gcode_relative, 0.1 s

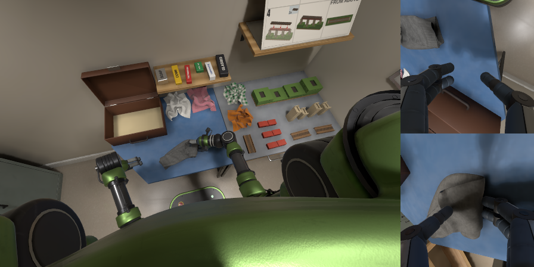R 413 -63 30, 19 46 -87, -33 -80 -50, 46, tips 0 -32 145, 12 31 147, -12 31 146. L 370 270 86, 26 -36 -90, -17 89 -41, 42, tips 0 30 145, 12 -29 147, -12 -29 146. Base. Camera 90 -14 939, 40 -10 -91, -24 -97 0

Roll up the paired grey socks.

T1 G91 G1 X-0.1 Y-0.2 Z-0.8 A0.0 B0.0 C0.0 S37.2
T1 M100 (thumb) 0.0 -1.2 1.0
T1 M100 (index) 0.0 -2.2 0.9
T1 M100 (middle) 0.0 -1.8 1.0
T2 G91 G1 X0.0 Y0.0 Z0.0 A0.0 B0.0 C0.0 S41.5
